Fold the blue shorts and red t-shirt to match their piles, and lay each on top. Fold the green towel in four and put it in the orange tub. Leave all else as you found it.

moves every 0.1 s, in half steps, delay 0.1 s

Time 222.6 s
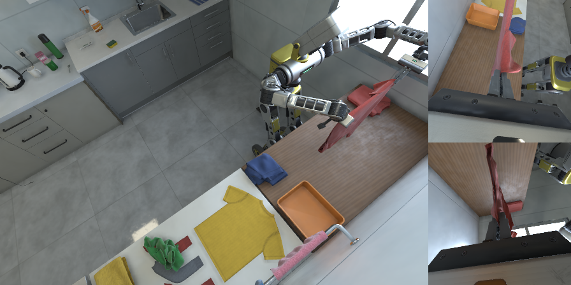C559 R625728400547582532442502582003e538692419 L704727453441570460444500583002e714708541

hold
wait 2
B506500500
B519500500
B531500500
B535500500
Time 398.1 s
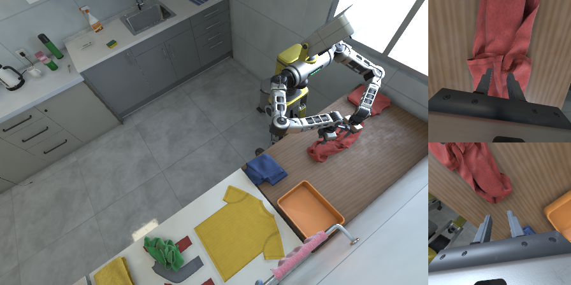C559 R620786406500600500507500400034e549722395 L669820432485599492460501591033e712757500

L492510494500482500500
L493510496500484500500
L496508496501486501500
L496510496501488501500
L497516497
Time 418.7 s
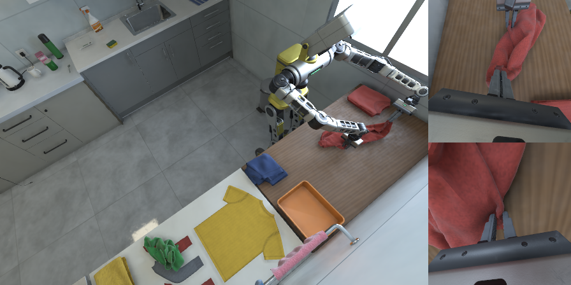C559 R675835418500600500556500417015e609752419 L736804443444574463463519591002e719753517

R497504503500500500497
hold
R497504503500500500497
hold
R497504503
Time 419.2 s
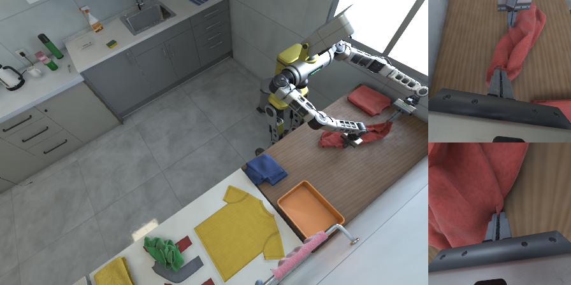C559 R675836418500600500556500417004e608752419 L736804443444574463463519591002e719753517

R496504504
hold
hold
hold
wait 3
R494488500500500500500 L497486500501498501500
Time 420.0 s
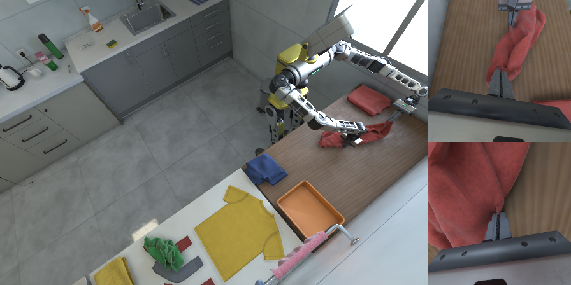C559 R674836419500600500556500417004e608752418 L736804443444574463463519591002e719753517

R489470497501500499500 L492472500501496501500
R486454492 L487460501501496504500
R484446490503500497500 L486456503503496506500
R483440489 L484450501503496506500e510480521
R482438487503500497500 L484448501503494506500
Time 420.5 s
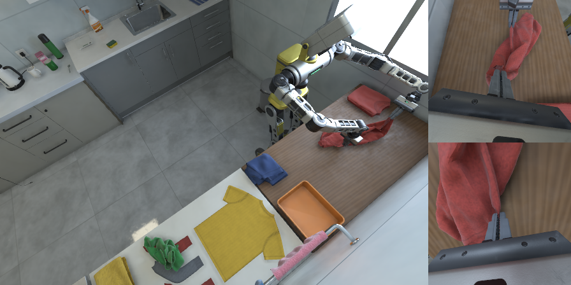C559 R671825417502600501556500417004e603747412 L734795443444573462460516590002e721751521

R482436487 L483446500503494506500
R480436486503500497500 L483446500501494504500
R480436486 L483446500501496504500
R476434484501500499500 L480446500501496504500
R475432483500500497500 L480444500501494504500
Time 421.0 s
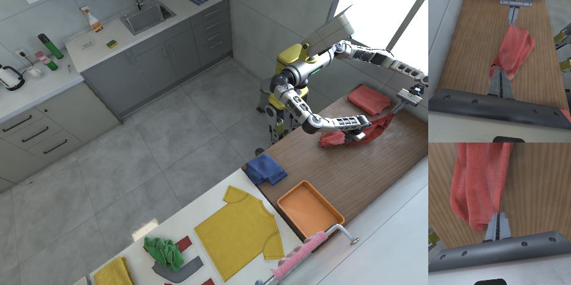C559 R666809414505600503556500417004e594737404 L730782443443572461455512588002e723747526

R473428482501500496500 L479442499501494504500
R472426480501500496500 L477440497500494503500
R469426477500500497500 L477438497500494503500
R467426476499500496500 L477438497501494504500
R469424477499500496500 L476438496
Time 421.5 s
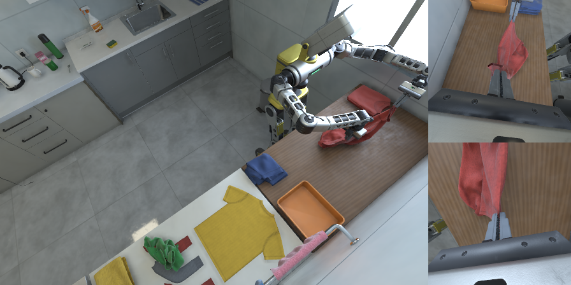C559 R658788408509600503556497417004e583727398 L723764443443570458449510585002e724743529

R467424479499500496500 L476438496501496501500
R470424479499500496500 L476438496501494501500
R470426479499500496500 L477438497500494503500e504476501
R472428480499500496500 L477440497
R475430483499498496500 L479442496500498503500
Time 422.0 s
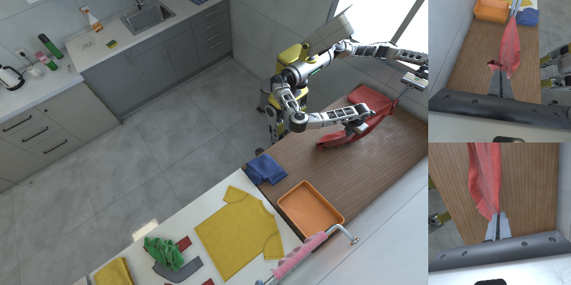C559 R649767402514599501555493417004e571718396 L717748442443570456445508583002e725737529

R477434483499500496500 L480444494
R479436484499500496500 L482446496
R479436484499500496500 L483444494
R482434484497500494500 L483442494497500500500
R482434484497500494500e479468507 L483442494496500499500
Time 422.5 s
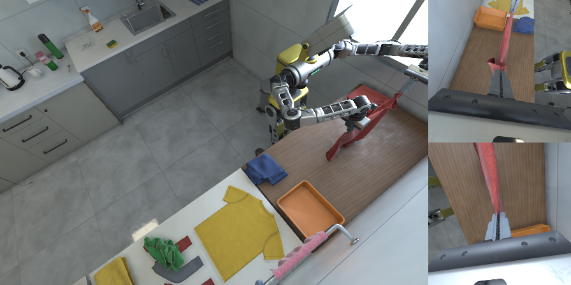C559 R643749398518598500555489417004e563711396 L712732440443569456444507583002e725732525

R480434486497500494500 L483442494496500496500
R482434487497500494500 L483442494496500496500
R482436487497498494500 L484444493494498497500
R482438487499498496500 L486446494
R484442487497500497500 L486448494496500499500
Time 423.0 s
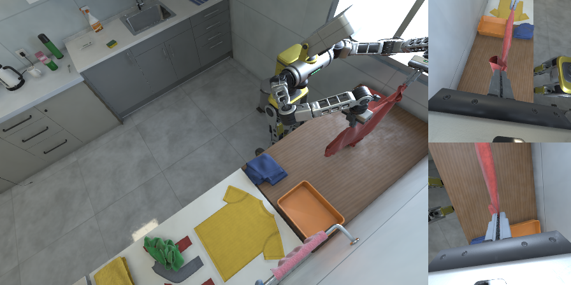C559 R638731394524597497555484418004e558704398 L707717439445569452444512582002e725726520

R487446490496500496500 L486452494496500496500
R489452492497500494500 L489458494496500496500
R489458492499500496500 L490462496496500499500
R490466493497500497500 L493468496496500499500
R494474494 L494476497
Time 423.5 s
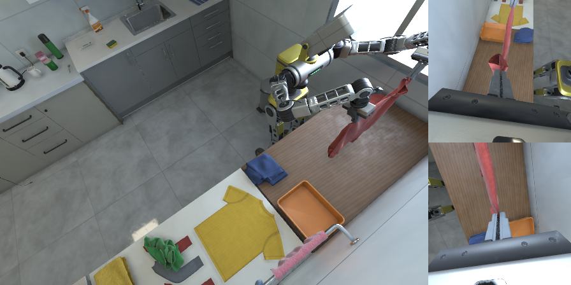C559 R635719392527596495555481419004e556699399 L704706438446568450445516582002e724719515

R497486497 L496488499499500499500
L499496499
R500498500
hold
hold
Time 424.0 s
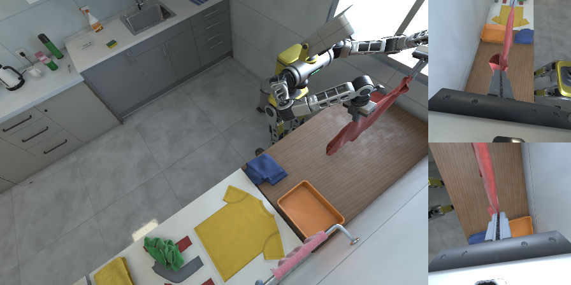C559 R634715391528596494555479419004e556698400 L703703437447568450445518582002e723718514

hold
hold
hold
hold
hold
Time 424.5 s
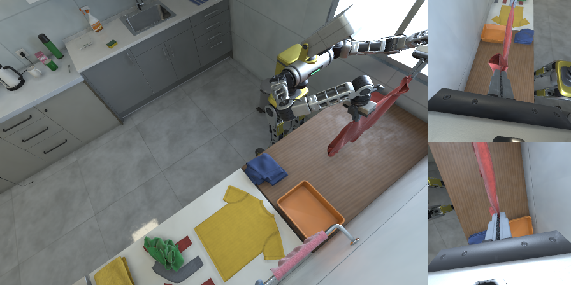C559 R634715391528596494555479419004e556698400 L703703437447568450445518582002e723718514

hold
hold
hold
hold
hold
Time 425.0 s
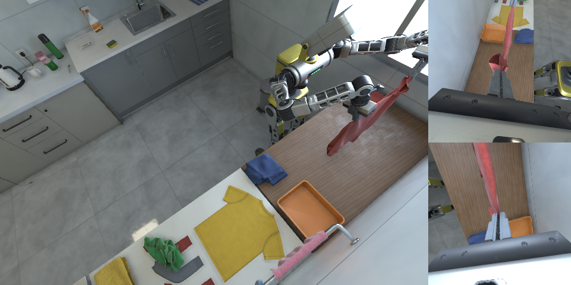C559 R634715391528596494555479419004e556698400 L703703437447568450445518582002e723718514

hold
hold
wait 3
R507502490497500497500 L507500490497500497500
R514504477496500496500 L513500479496500496500
R520506469494500494500 L518502470493500496500
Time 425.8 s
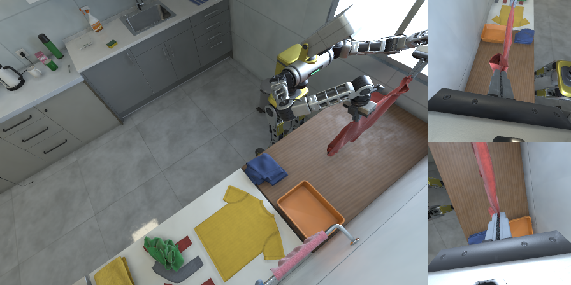C559 R634715390529596494554478419004e556698400 L704703437448568449445519582002e723717513

R523506466493500496500 L523502466492500494500e496492490
R525504460492500494500 L524502465490498493500
R527504456492500494500 L525502460489498492500
R528506455490500493500 L527502456489500492500
R530508453490500493500 L528502455489500492500
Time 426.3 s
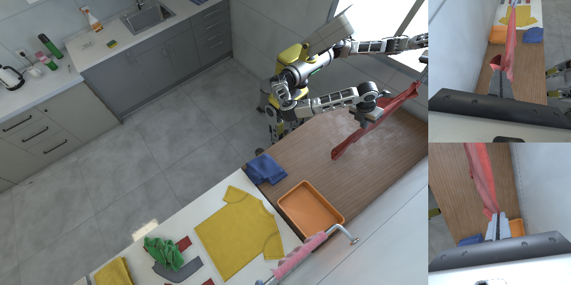C559 R641717380533594488553471421004e560699399 L710703427451567444446528580002e722716509

R531506452490500493500 L528500455486500492500
R531504452489500492500 L530502456486500492500
R531506452489500492500 L530502456489498492500
R530506453490500493500 L528502455489498492500
R528506458492500494500 L525500458489500492500
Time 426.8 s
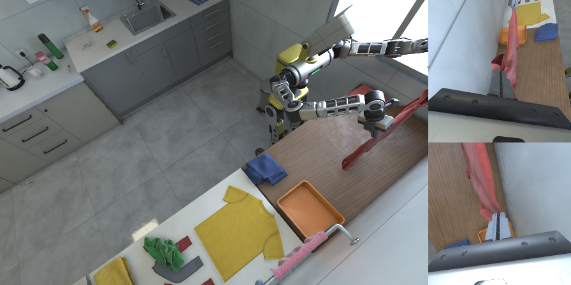C559 R649719368539590479551460424004e565701399 L717704415456564437449540576002e719714501

R527504462492500494500 L524500462489500492500
R524504465492500494500 L523500466490500493500
R520504469492500494500 L521500470492500494500
R516502473493500496500 L516500476493498496500
R513500479496500496500 L510500482494498497500
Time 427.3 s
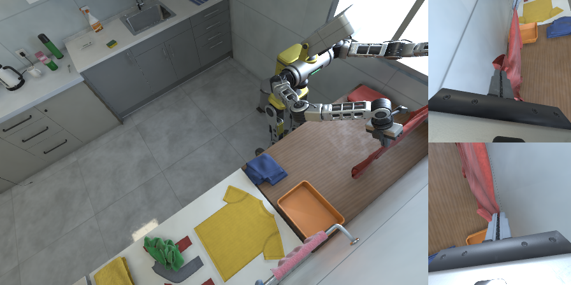C559 R655720358543586474549453427004e572702399 L723704406460561432452550572002e714711494

R507500490 L507500490
L503500497499500499500
hold
hold
hold
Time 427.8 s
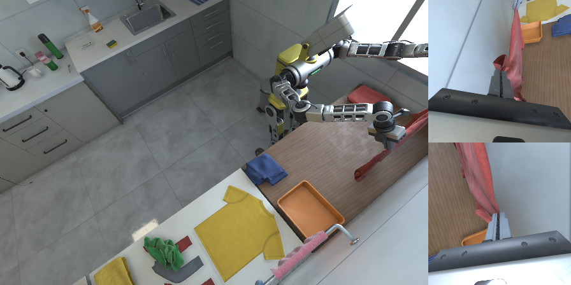C559 R658720354545584472548450428004e573703399 L725704403461559429453553570002e713710493

hold
hold
hold
hold
hold
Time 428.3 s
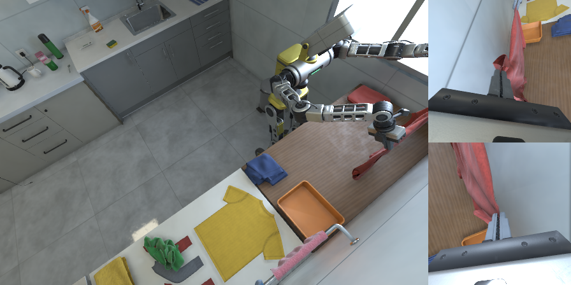C559 R658720355545584472548450428004e573703399 L725704403461559429453553570002e713710493

hold
hold
R496516504499502501500 L497508506
R493532507 L493520513500502500500
R492540511 L490528516
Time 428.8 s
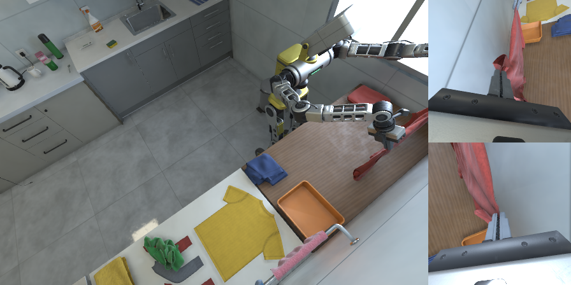C559 R657721355545584471548450428004e572703399 L725705403461559429453553570002e714711493

R492542514501500501500 L487530518500500503500
R489544517 L484532521
R487546518501500501500e470514493 L486534523501500501500e518530535
R484546521 L484534524
R483548523501500501500 L482536527501502501500
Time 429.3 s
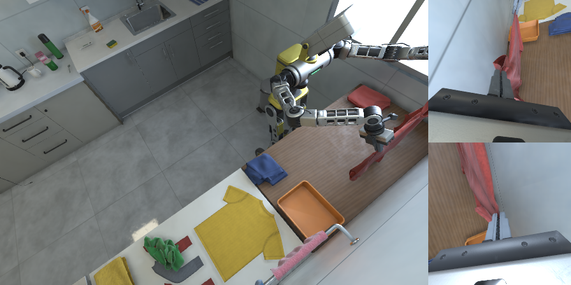C559 R655732358544585471548450428004e565708397 L722712408461559429452552571002e720721502

R482550527504500501500 L480538528501502501500
R480548528 L479540530503500503500
R479546533503500503500 L479540533
R476546535 L477538534501500501500
R475546537503500503500 L475540537504502501500
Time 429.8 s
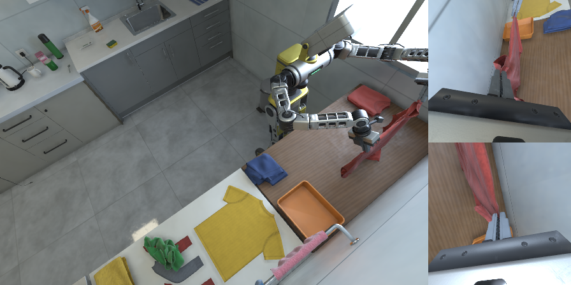C559 R649746366543586473549453427004e557713395 L716724416460560431451550572002e724730513

R473544538504500501500 L473540538
R472540540504498501500 L475540540503500503500
R472540542506498503500 L473540541504500504500
R472538542506500503500 L470540544506500503500
R470538544504500504500 L470540544506500503500
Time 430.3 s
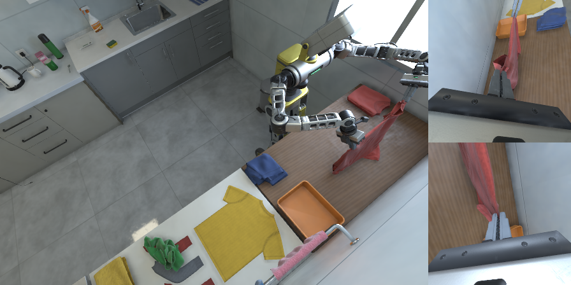C559 R642758377541588476550456425004e548718396 L709734426458561433451547573002e725737526

R469538545506500506500 L469540545506500503500
R469536545507500504500 L469540545504502504500e497500554
R470538544507500504500 L469540545504502504500
R470538544507500504500e477504506 L469540545507500504500
R469538545507500504500 L469538548507500504500
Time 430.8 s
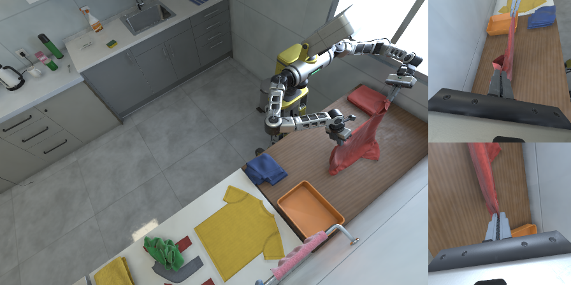C559 R634768389538590480551462423004e541722397 L701745439456563436450542575002e724738541

R469538545507500504500 L469538548506500503500
R470538544506500506500 L468538547504500504500
R472538542506500506500 L468540547506502506500
R472540542508500506500 L470542547507502504500
R472540542508500506500 L469542545507500504500
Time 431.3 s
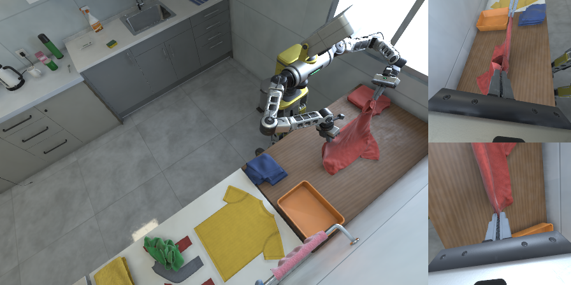C559 R626778401534593485553468421004e536724398 L692756451454564439448536577002e721736555

R472540540507500504500 L470540544507500504500
R475538537507500504500 L470540544507500504500
R476538535508500506500 L472542542506500503500
R477538537508500506500 L473542541506500503500
R476538535507500504500 L475540540507500504500
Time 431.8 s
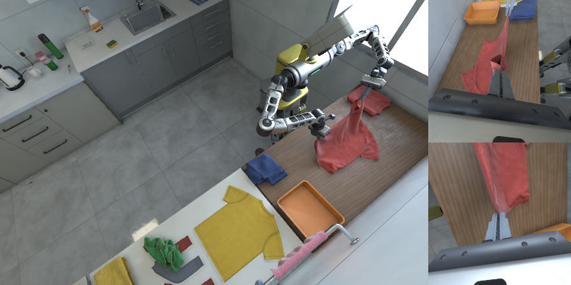C559 R619789411530595492554477419004e532729399 L684767463452566443447530579002e717729567

R477538534507500504500 L473540538507500504500
R477538531507500504500 L475540537504502504500
R477538531504500504500 L476540535504502504500
R479536533504500504500e499508501 L477540534507500504500
R480534531506500503500 L479538533
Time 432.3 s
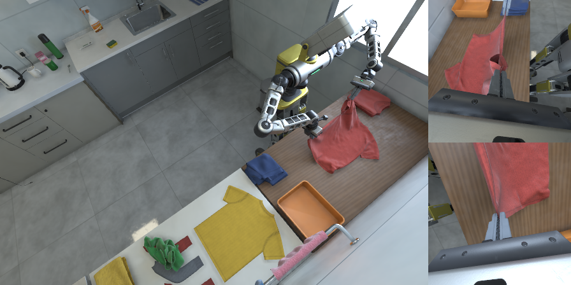C559 R612800420526597498555483418004e530733401 L677778473449567446446524581002e714723572

R482534527506500503500 L480538531506500503500
R482534527506500503500 L480536528506500503500
R483532525504500504500 L482534527506500503500
R483532523504500504500 L483532525506500503500
R484528521 L486530523
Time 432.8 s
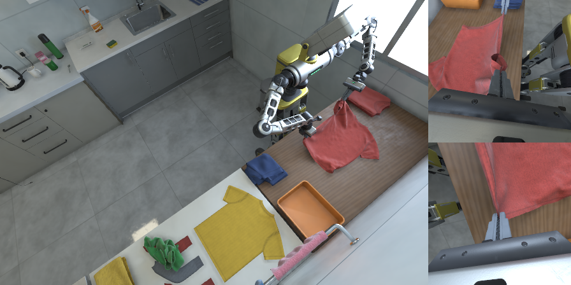C559 R608808427523597502555489417004e530737401 L672788481447568449445519582002e713720573

R486526520504500501500 L487528521503500503500
R487524518 L486526520504500504500
R490522516503500503500 L489524517504500501500
R493514510 L493514510
hold
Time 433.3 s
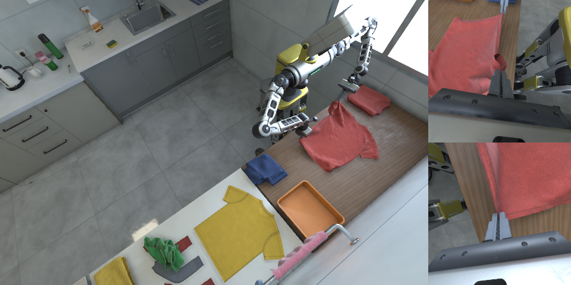C559 R604815433522598505555492417004e529741402 L668795486446568451445515582002e713721573

L500500500501500501500
hold
hold
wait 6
L501502499
R503504497501500501500 L504510493503500500500
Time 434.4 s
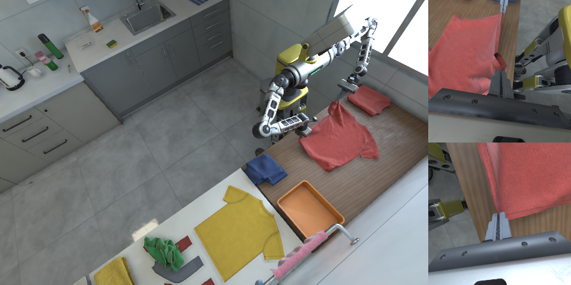C559 R604817434521598506555493417004e529741402 L668797487445569452445514582002e713721573

R506508492503500503500 L508520486504498501500
R507512487504500504500 L511526480507496504500
R508514486506500506500 L514528475508496503500
R508514486506500506500 L516528473510496501500
R510514484506500506500 L517526472511496503500
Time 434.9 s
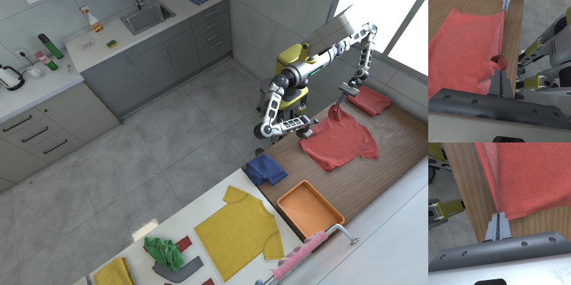C559 R605819431518598509555497417004e532741401 L670802483445570454443509582002e715729570

R510512484507500507500 L517518472510496504500
R508510483507500507500 L517514469510494504500
R508508483507498507500 L518512467513494504500
R510506484507498507500 L521510465513496504500
R511504483507500507500 L523508463513496504500
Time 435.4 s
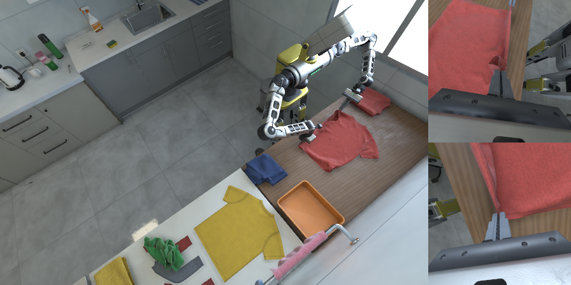C559 R607822427511598515556506417004e537742400 L675807475444572459439498579002e717740563

R511502483508500508500e525494491 L523508463514494506500
R510502482510500510500 L521510465514494506500e508524460
R510502482510500510500 L521510465513494507500
R510504482508500511500 L520510466511494506500
R511504483508500511500 L518512467513494507500
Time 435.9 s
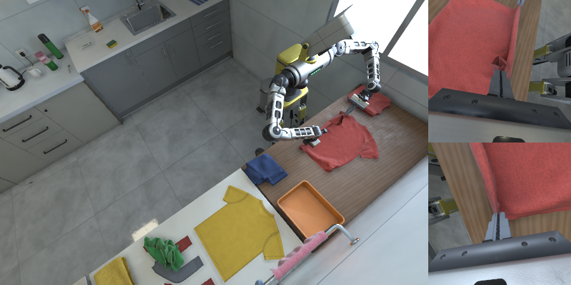C559 R610823422503597523555517418004e543741398 L681809465442574466436485576002e719748553

R511504483508498508500 L518514467513496507500
R510504482508498508500 L520514466514496506500
R510506482510500510500 L518514467514494506500
R511508483510500510500 L520516469513494507500
R511510483510500510500 L520518469513496507500
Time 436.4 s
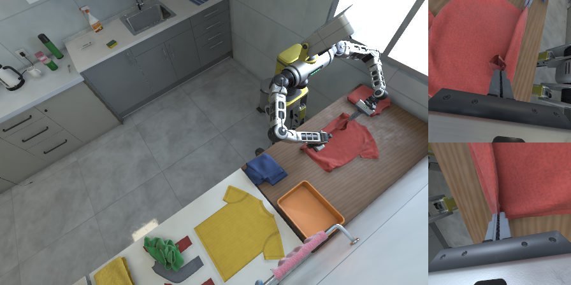C559 R613824417494595531553529421004e551743397 L686813456439574472434472570002e719755541

R511512483511498511500 L520520469513496507500
R513514482510498513500 L520526466513494507500
R513514482508498511500 L521532465513494507500
R511514483510498510500 L521536465513496507500
R508514486508498508500 L521538465511496508500
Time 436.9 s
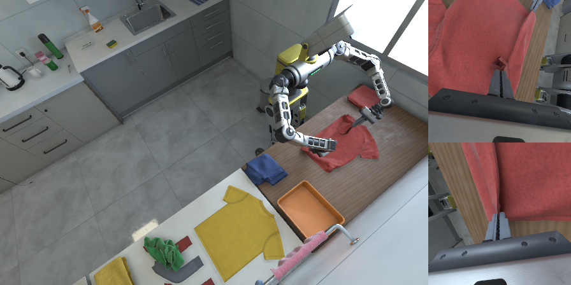C559 R616827413485591539551541424003e561746397 L691819448435573478434460563002e717760528

R507510487506500506500 L518534470510496507500
R506506492504500504500 L513526479507496504500
R503504494 L507514487504498501500
L503506497
hold
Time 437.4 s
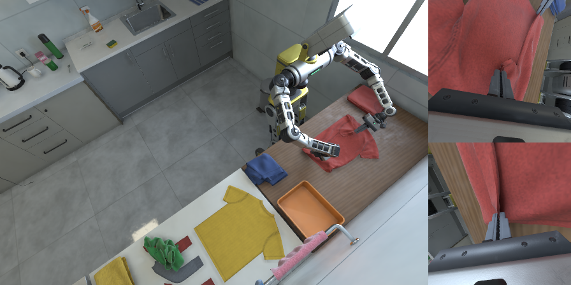C559 R618830410479587545549549428003e567749398 L695827441431570482435450557002e713764515

hold
hold
R500500500501500501500
hold
hold
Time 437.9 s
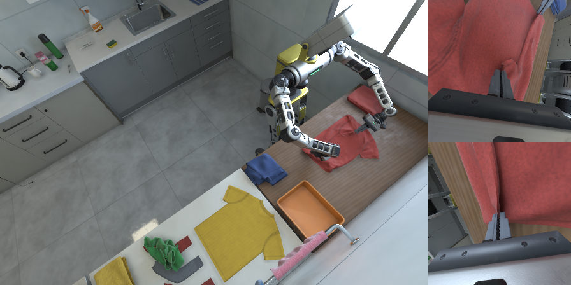C559 R618830410478586545549550428003e567749398 L695827440431570482435450557002e713764515

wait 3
R500500497 L501498496
R501498496 L504494493
R501496496500500503500 L504490490
R501496496 L504488490
R503496497 L506488489
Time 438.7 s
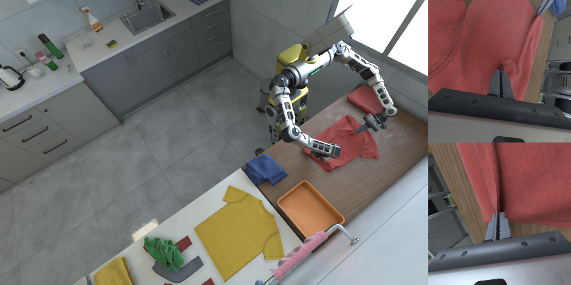C559 R619830409478586545548550428003e568749399 L696826439431570482435450557002e713764514

R503498497 L506490489501500501500
R503500497 L504492490
R501502496 L504494490
R501504496 L506500492
R501506499 L504506493
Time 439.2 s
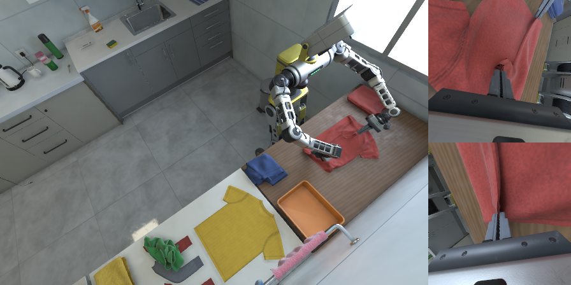C559 R619829408477586545548550428003e569749399 L697824436431570483435450557002e713763511

R501504499 L503510492
R501504499500500500505 L503512492
L504514493
R500500500500500500507 L503514494
L501512496
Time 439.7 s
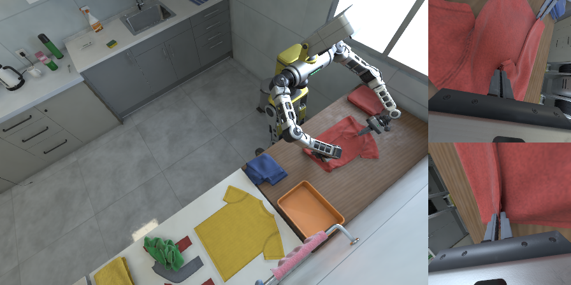C559 R620830408477586546548551428007e570750399 L698826434430570483435450557002e711764507

L501508496500500500510
L501504499500500500504
hold
hold
L500500500
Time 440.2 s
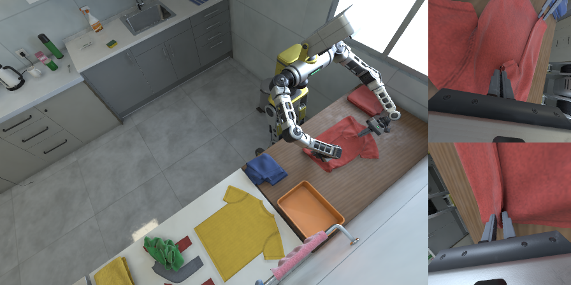C559 R619830408477586545548551428014e570750399 L699828434430570483435450557003e710764505

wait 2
R501494496 L500500500500500497507
R504486493500500497500 L500498500500500497511
R507474487
R510468482500500500500 L500500500
R510468479
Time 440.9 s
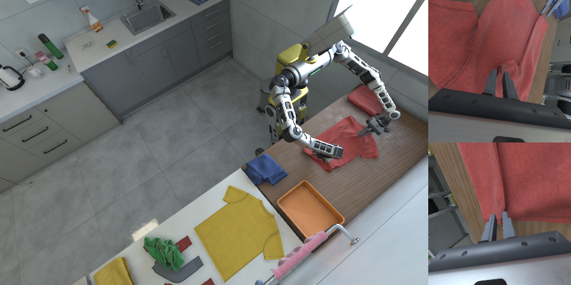C559 R620826406478586545549550428014e569748398 L699828434431571483434450557014e710764506

R510470482
R510474484 L503496500
R511480486499500499500 L510492501
R511484486496500499500 L518486501
R511484486494500497503 L521482501
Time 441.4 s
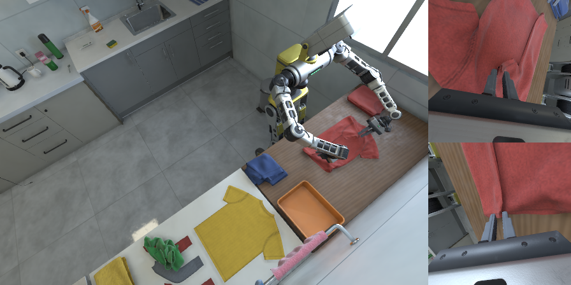C559 R623819401479587545549549428014e571745398 L700827434431571483434450557014e710764505

R511484486493500496500 L523480503
R513486484490500496500 L523478503
R513486484489500494500 L520478503
R513486484489500494504 L513480501
R513486484487500493500 L506484500
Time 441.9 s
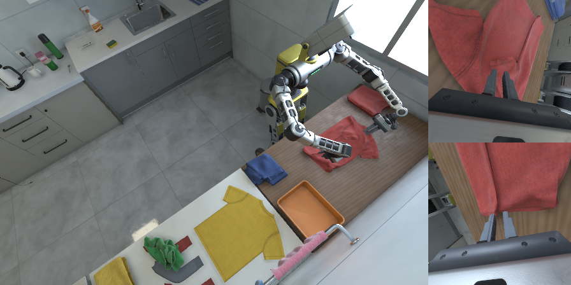C559 R627815397482591537550541424021e572742397 L706821434431571482434450557014e712761505

R513486484487498493500 L500484500499502499500
R513486484486498494500 L499486501497506497500
R514488486484500493505 L499486501496510496500
R511490486484500493500e493480496 L499486501496512493500
R511490486486500492500 L499486499494514492503e507484499
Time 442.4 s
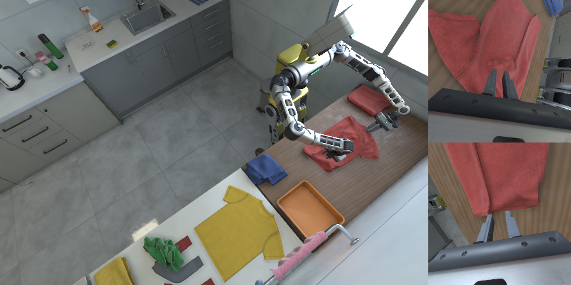C559 R630812393487596526553529420026e570738396 L706818435432572484436453561014e713759506

R513490487486500492500 L499486499493516490500
R511490486486500494504 L496486499493520490500
R510490487486500494500 L496486499493522487500
R511490489487498493500 L496488499492522486503
R511492489487498493500 L499488499490524487500
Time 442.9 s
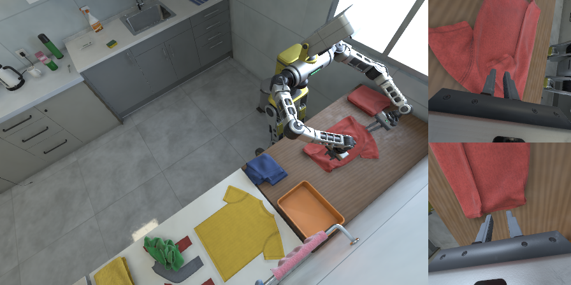C559 R633809389494599512555513417030e568734395 L705813434438578491444464575020e715756506

R510492490489500494504 L499486499489526486500
R507494490490500496500 L496486499490528484500
R506494492490500496500 L496488499490528484503
R506494494493500496500 L497488497489528483500
R504496496494500497500 L497488497489528483500
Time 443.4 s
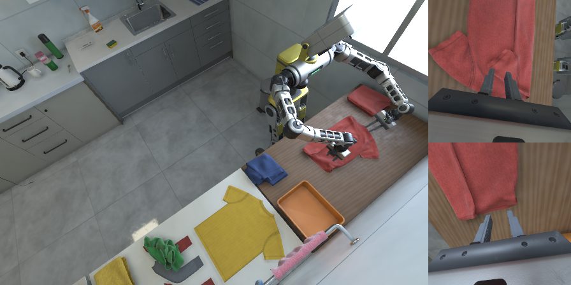C559 R635807387499600502556502417034e567732395 L704810434448585497461479590023e716753505

R503498497 L497488497489530483500
R501498499 L497488497489530483504
L497490497489528483500
L497490497489528483500
L499490496489530483500
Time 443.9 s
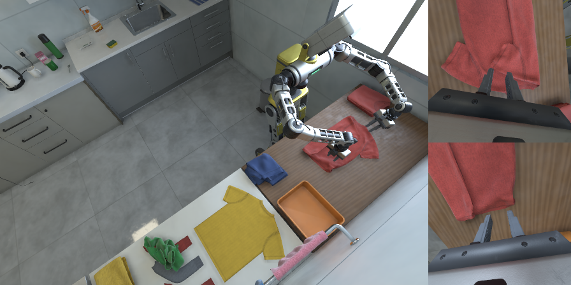C559 R636806386500600500556500417034e567731395 L704807433461592499482493598027e717750505

L499490496489528483503
L499490496489526486500
L499490496489526486500e506486503
L497490494492526486500
L497492497492524486500
